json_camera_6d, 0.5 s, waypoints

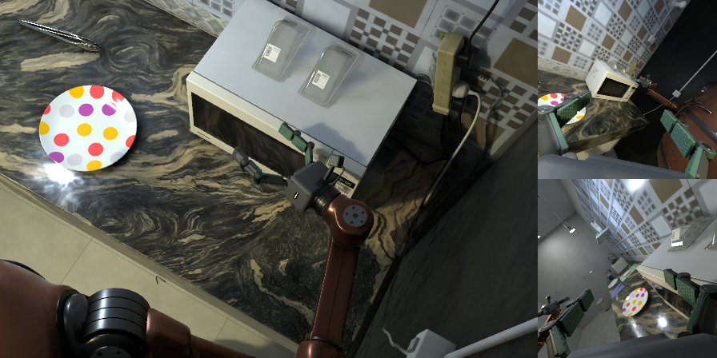R -22 -84 1382, -70 -65 30, 64 -38 66, 138. L -676 3 1261, 94 -23 24, 33 72 -61, 138. Camera 1601, 7 -38 -92
{"right": {"position": [-0.022, -0.084, 1.382], "rotation": [0.316, -0.657, -0.685, 0.644, -0.382, 0.663], "gripper": 0.138}, "left": {"position": [-0.676, 0.003, 1.261], "rotation": [0.033, -0.655, -0.755, 0.326, 0.721, -0.612], "gripper": 0.138}}

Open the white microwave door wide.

{"right": {"position": [-0.014, -0.057, 1.409], "rotation": [0.417, -0.571, -0.707, 0.876, 0.046, 0.480], "gripper": 0.138}, "left": {"position": [-0.677, 0.004, 1.261], "rotation": [0.033, -0.655, -0.755, 0.326, 0.721, -0.611], "gripper": 0.138}}
